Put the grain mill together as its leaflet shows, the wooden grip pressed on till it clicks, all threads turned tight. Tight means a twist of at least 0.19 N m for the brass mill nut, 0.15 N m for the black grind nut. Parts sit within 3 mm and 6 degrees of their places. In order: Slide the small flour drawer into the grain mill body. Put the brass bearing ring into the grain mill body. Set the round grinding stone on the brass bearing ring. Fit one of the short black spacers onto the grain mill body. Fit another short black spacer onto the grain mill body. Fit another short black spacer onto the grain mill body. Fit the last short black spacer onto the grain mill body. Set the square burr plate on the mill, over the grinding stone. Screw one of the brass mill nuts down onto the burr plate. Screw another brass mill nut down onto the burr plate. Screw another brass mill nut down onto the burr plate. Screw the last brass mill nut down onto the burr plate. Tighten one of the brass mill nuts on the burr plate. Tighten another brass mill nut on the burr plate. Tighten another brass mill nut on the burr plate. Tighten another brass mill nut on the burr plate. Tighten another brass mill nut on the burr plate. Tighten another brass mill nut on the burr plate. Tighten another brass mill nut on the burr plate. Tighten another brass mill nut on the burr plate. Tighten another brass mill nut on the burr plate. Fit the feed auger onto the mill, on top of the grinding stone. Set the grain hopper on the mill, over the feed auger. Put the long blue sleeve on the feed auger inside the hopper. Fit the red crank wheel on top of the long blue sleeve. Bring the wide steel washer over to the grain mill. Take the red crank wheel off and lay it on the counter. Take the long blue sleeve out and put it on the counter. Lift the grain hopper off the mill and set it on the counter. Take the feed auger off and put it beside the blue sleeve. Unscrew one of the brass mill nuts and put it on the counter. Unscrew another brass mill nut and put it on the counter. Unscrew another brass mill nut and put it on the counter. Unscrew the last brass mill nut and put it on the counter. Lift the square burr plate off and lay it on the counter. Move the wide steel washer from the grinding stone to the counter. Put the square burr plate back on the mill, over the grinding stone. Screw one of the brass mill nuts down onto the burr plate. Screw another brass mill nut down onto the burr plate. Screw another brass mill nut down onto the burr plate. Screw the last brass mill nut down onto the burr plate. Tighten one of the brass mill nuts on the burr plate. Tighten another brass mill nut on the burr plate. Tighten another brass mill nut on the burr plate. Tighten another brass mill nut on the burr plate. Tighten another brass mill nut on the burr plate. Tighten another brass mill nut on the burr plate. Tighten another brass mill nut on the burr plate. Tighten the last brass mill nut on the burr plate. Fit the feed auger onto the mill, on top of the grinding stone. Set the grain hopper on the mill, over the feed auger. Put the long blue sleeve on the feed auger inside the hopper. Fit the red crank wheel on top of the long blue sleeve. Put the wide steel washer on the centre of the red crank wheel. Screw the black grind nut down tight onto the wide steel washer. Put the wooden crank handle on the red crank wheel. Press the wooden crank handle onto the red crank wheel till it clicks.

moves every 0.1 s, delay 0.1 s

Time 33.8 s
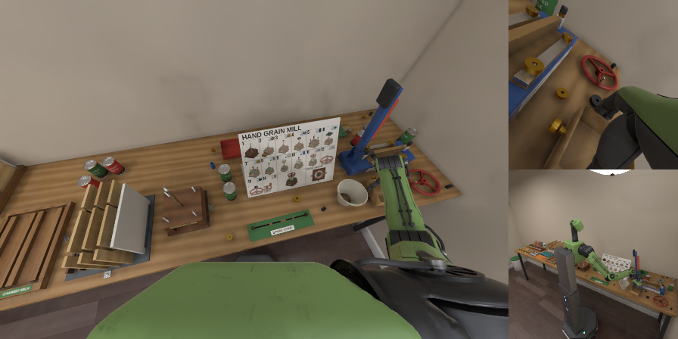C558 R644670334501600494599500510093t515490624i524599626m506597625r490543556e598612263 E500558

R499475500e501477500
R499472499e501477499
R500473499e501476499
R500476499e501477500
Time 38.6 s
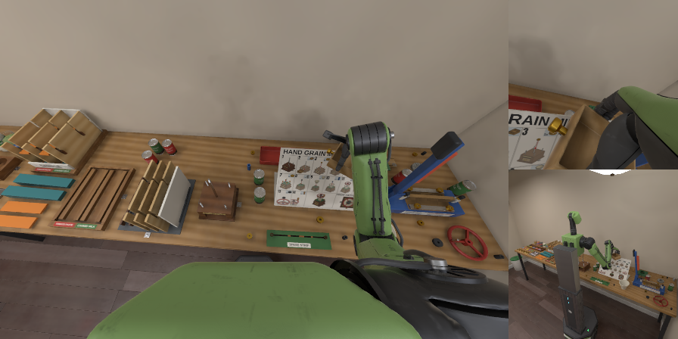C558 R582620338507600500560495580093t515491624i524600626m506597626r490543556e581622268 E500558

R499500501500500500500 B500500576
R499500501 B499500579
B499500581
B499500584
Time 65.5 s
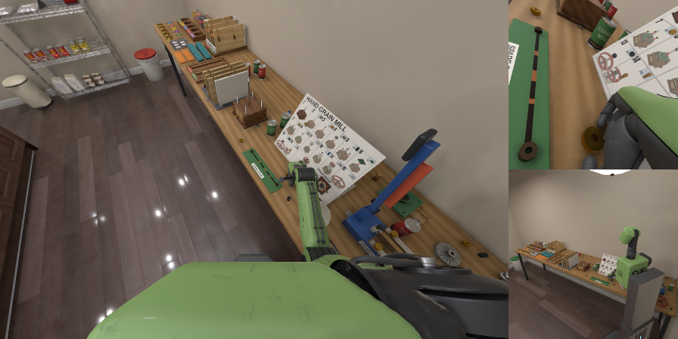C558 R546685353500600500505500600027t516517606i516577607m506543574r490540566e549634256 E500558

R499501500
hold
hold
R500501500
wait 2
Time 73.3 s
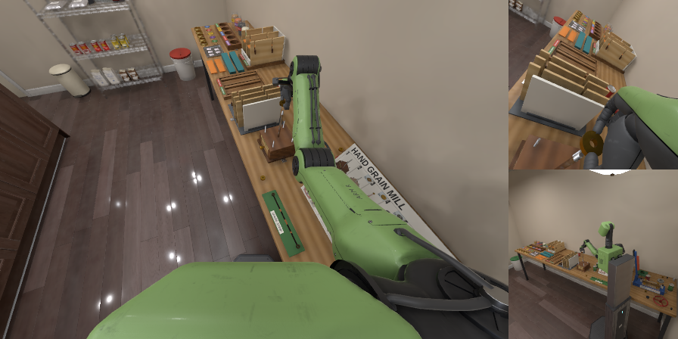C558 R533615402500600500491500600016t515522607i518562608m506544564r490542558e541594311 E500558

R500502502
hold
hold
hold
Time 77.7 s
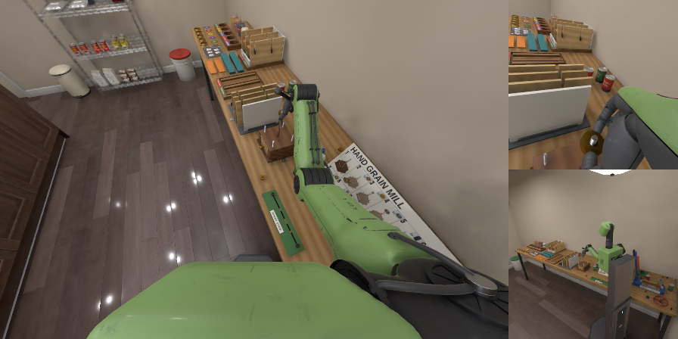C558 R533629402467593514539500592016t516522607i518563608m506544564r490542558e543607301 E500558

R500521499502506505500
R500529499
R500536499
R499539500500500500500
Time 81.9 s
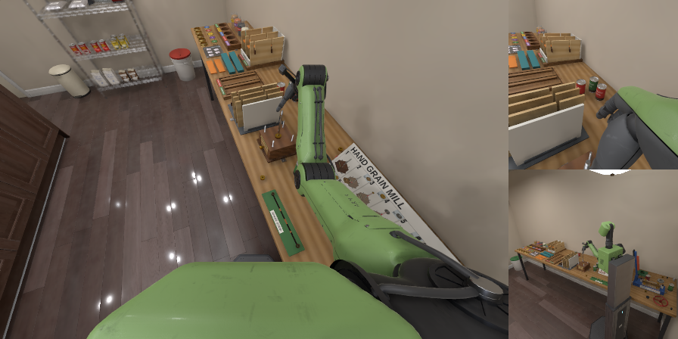C558 R533611402462591519545500589071t515488623i515605624m506544574r490540566e544602305 E500558

R508529460498494493500t500517501i500488501
R508528455498493492500t500513500i500489500
R508528452498493492500t500513500i500489500
R507526451498493492500t500514500i500488500
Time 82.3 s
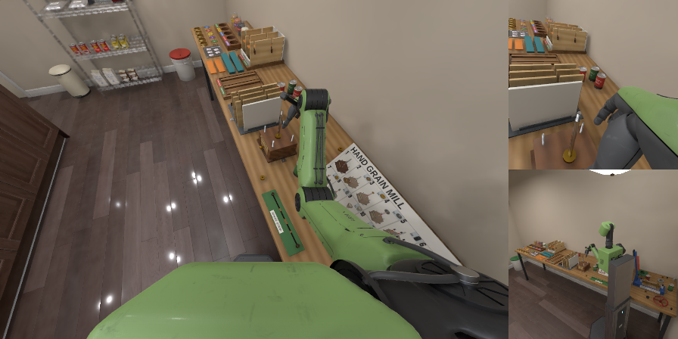C558 R537623385471595514537498593047t515506624i515590625m506544574r490540566e545614294 E500558

R506523450497493492500t500508500i500489500
R505520449497493492500t500504500i500495500
R505517447497493493500t500502500i500495500
R505515446497493492500
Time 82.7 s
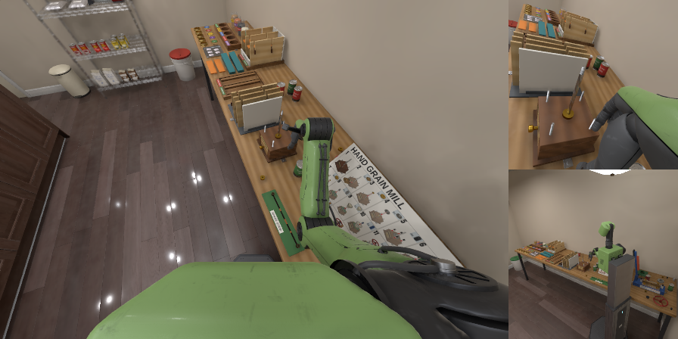C558 R541633360482598508526497596030t515516624i515578626m506544574r490540566e547628272 E500558

R504512445497492492500t500503500i500494500
R504509445497492493500t501515498i501484497m500500498r500500498
R503506445497492493500t500504499i500495499m500500501r499500500
R503504445497492493500t500497500i500504500m500500501r500500501
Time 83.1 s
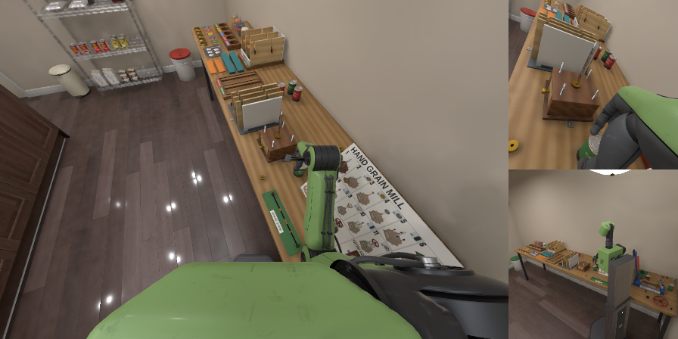C558 R543637337492600504515498599014t516526623i516566624m506544573r490540565e549634253 E500558

R503502449497493494500
R502500457497494495500
R501499475498496497500
hold
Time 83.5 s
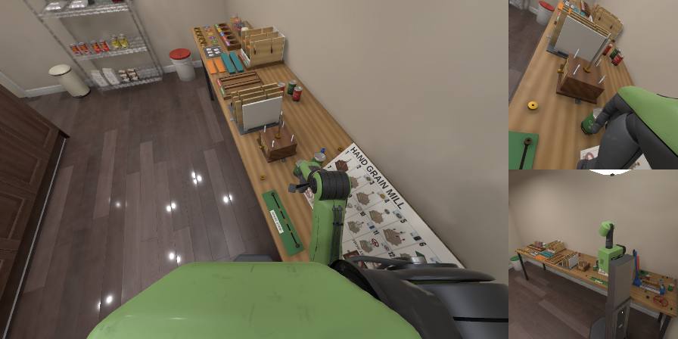C558 R545638320499600501507500600026t515518624i516574625m506544574r490540566e550636241 E500558

hold
hold
hold
R500500499
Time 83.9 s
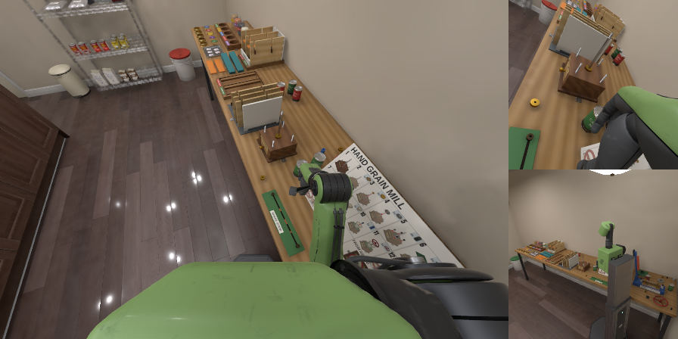C558 R545638319500600500506500600026t515518624i516575625m506544574r490540566e550636239 E500558

B498500496
B490500486
B480501470
B469501455
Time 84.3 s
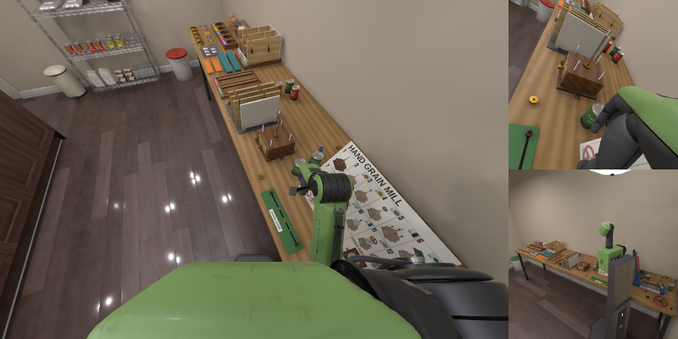C558 R545638318500600499506501600026t515518624i516575625m506544574r490540566e550635239 E500558

B461502443
R501498496 B455503435
B451503428
B450503428
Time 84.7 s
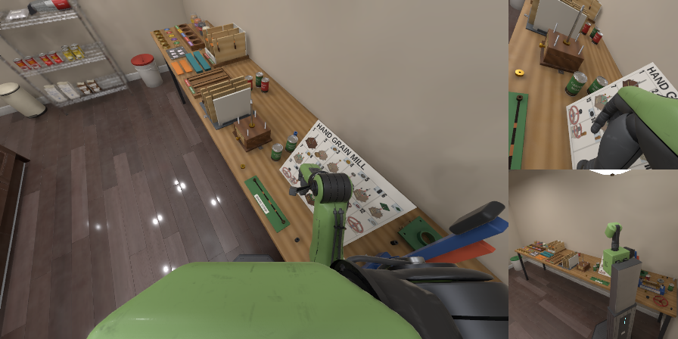C558 R545638319500600500506500600026t515518624i516575625m506544574r490540566e550636243 E500558

R499500500500500500500 B451503429
B455503433
B462502444
B470502456
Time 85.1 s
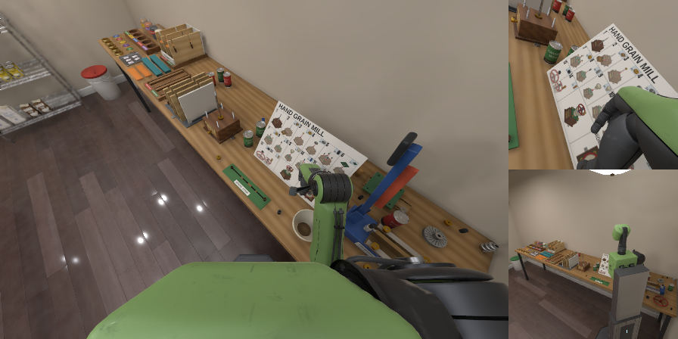C558 R545637319500600500506500600026t515518624i516575625m506544574r490540566e550636243 E500558

B480501471
R499501503 B490501486
R499501503 B498501492
B501501483
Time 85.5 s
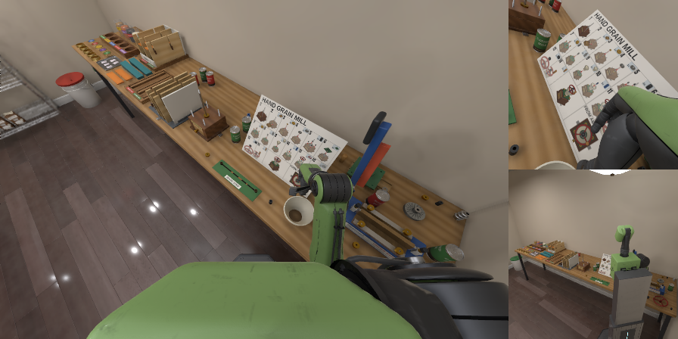C558 R545637319500600500506500600026t515518624i516575625m506544574r490540566e550636240 E500558

B501501468
B500501453
B500501442
R501499498 B500501433
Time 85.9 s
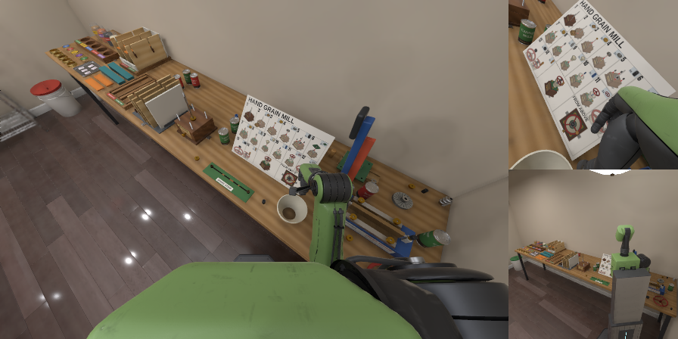C558 R545638319500600500506500600026t515518624i516575625m506544574r490540566e550636240 E500558

B500500428
B500500424
B500500424
B500500425
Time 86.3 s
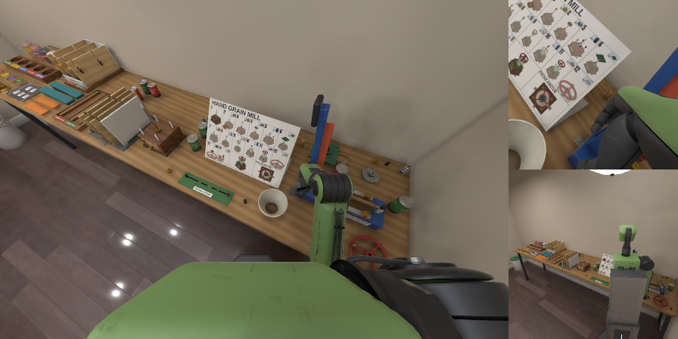C558 R545638319500600500506500600026t515518624i516575625m506544574r490540566e550636240 E500558

B500500431
B500501439
B501501450
B501501462
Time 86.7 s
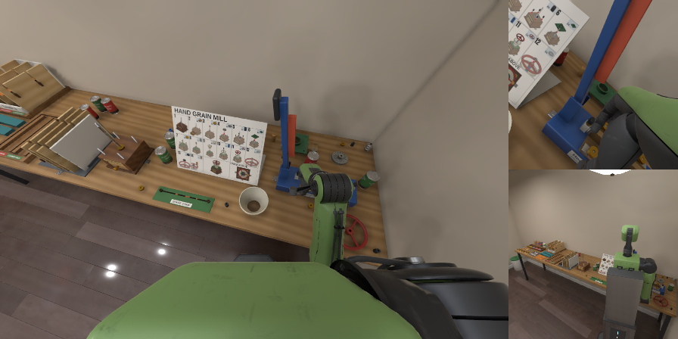C558 R545637319500600500506500600026t515518624i516575625m506544574r490540566e550636239 E500558

B500501476
R500500501 B500501489
R499500500
hold
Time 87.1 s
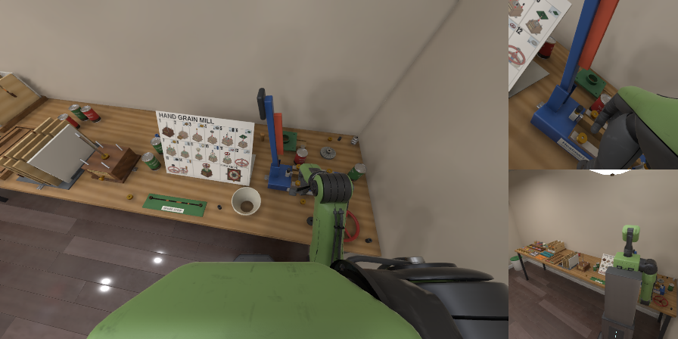C558 R545637319500600500506500600026t515518624i516575625m506544574r490540566e550636239 E500558

hold
hold
hold
R505505516500505501500 B500500500
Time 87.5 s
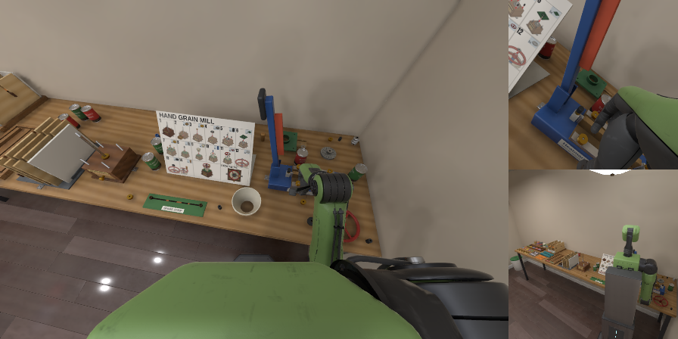C558 R545638319500600500506500600026t515518624i516575625m506544574r490540566e550636239 E500558

R511511533501510503500
R516515545502513504500
R519516549502514505500
R523515550502516505500
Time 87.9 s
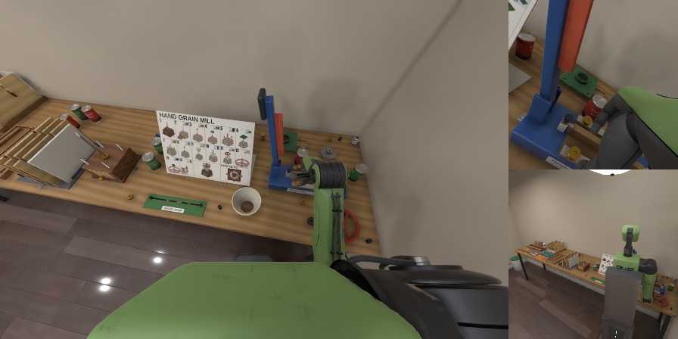C558 R549642333495600501520500598026t515518624i516575625m506544574r490540566e554635246 E500558

R526514548503516505500
R529512547504517505500
R531511546505517505500
R535509544505517505500
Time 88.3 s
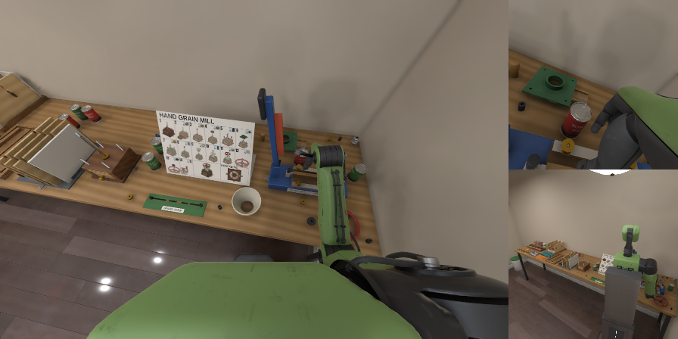C558 R561649356487599508545499589026t515518624i516575625m506544574r490540566e562630262 E500558

R537507542505518506500
R540505539505518506500
R541504536506518506500
R543502533506518506500
